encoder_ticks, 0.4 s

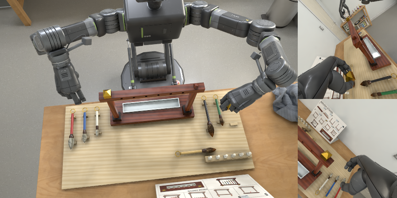R joints 130 58 -67 89 89 -101 23, 521 -331 324, -1 0 -100, 99 17 -1, 40, tips 15 19 124, 24 75 125, 6 74 125, -10 40 66, -21 39 59. L joints 127 41 -86 58 128 -88 -51, 608 231 260, 5 -7 -100, -24 97 -8, 23, tips 15 -26 124, 24 -64 126, 6 -64 125, -10 -42 57, -22 -41 52. Torso joints 131. Base. Camera 919 -103 1090, -41 3 -91, 11 99 -2
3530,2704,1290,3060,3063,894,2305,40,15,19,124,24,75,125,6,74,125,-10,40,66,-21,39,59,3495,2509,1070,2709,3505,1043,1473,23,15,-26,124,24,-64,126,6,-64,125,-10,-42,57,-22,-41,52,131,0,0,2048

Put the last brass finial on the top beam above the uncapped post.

3529,2704,1290,3060,3063,895,2305,40,15,19,124,24,74,125,6,74,125,-10,40,66,-21,39,59,3586,2395,1092,2677,3552,953,1528,8,17,-48,118,23,-53,122,5,-54,121,-10,-42,56,-21,-41,51,132,0,0,2048
